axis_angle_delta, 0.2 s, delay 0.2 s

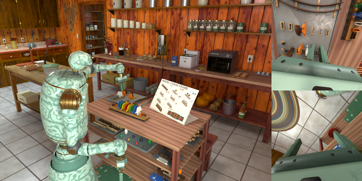R 372 -295 617, 0 0 -100, 0 100 0, 110. L 462 471 934, 10 -12 -99, -79 -62 0, 16. Base. Camera 307 -1350 1569, 15 93 -34, 99 -15 0

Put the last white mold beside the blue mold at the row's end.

right position: 0.0 0.0 0.0
left position: -1.9 7.2 -1.2; rotation: -0.07 -0.04 1.00 11.5
base: 0.0 0.0 0.0
